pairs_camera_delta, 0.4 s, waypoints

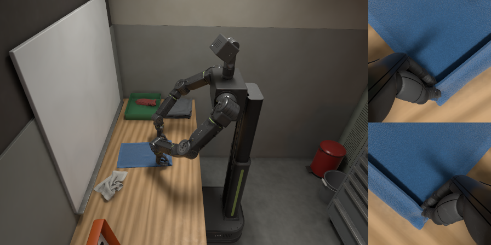R -134 140 1878, 72 57 41, -69 64 33, 0, tips 13 38 103, 19 42 106, 3 40 106, -11 39 102, -23 39 92. L -121 270 1698, 71 50 50, 70 -56 -43, 0, tips 15 -31 105, 19 -43 106, 4 -39 104, -11 -38 102, -23 -40 92. Base. Camera 1254, 2 -81 -59

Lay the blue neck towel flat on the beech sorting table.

R: position x=-1 y=+1 z=+0 rotation rx=-0.2 ry=+0.6 rz=-0.9 thumb thumb_x=+5 thumb_y=+33 thumb_z=-22 index index_x=-5 index_y=-23 index_z=-13 middle middle_x=+2 middle_y=-13 middle_z=-9 little little_x=+0 little_y=+1 little_z=+0 | L: position x=-2 y=+1 z=+1 rotation rx=-0.1 ry=+0.4 rz=-0.6 thumb thumb_x=+4 thumb_y=-41 thumb_z=-25 index index_x=-5 index_y=+25 index_z=-14 middle middle_x=+1 middle_y=+9 middle_z=-5 ring ring_x=+0 ring_y=-1 ring_z=+0 little little_x=+0 little_y=+0 little_z=+0 | base forward=+0 left=+0 turn_left=+0.0
